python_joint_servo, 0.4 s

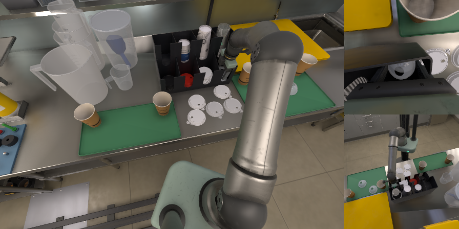R joints -9 49 2 73 1 51 67, 691 124 62, 11 7 -99, -84 -53 -13, 77. Torso joints 497. Base. Head 20 60. Camera -5 173 672, 47 17 -87, 35 -94 0
arm.servo_j([-0.149, 0.863, 0.038, 1.277, 0.026, 0.886, 1.165])
arm.gripper.move(0.077)
torso.move(0.497)
base.move(0.000, 0.000, 0.000)
head.move(0.355, 1.052)

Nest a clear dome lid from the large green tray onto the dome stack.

arm.gripper.move(0.092)
